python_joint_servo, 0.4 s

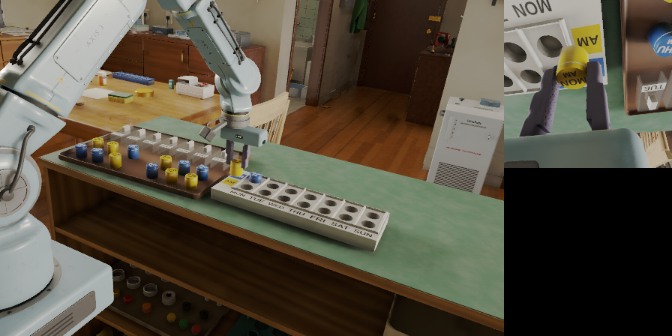R joints 9 38 -4 100 -9 49 -31, 574 -109 90, 0 1 -100, -4 100 1, 29. Torso joints 486. Base. Camera -247 -546 469, 83 39 -39, 45 -89 8
arm.servo_j([0.162, 0.659, -0.071, 1.744, -0.152, 0.860, -0.536])
arm.gripper.move(0.029)
torso.move(0.486)
base.move(0.000, 0.000, 0.000)

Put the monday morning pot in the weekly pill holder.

arm.servo_j([0.214, 0.678, -0.081, 1.714, -0.158, 0.874, -0.555])
arm.gripper.move(0.025)
torso.move(0.487)
